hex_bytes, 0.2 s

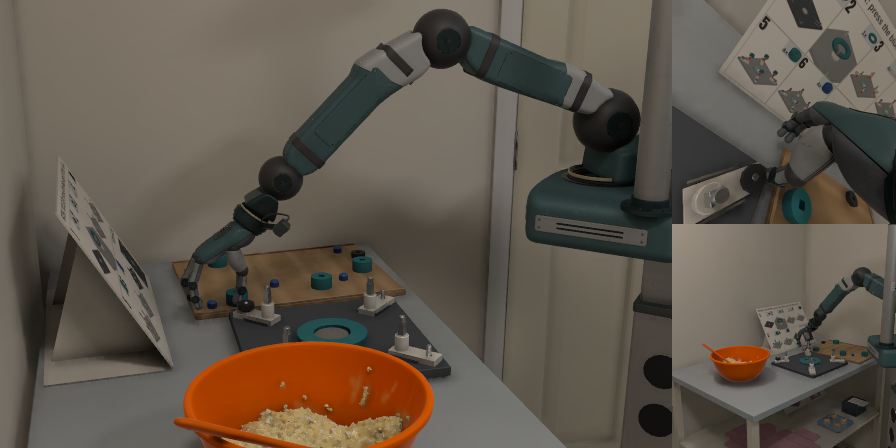R -205 558 1430, -1 100 0, -99 -1 -17, 50, tips 11 15 124, 24 80 126, 7 80 125. Base. Camera 606, 0 28 96, 100 0 0

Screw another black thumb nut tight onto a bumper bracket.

7D77B980880080080069D8137F1805800800800800800800800800800
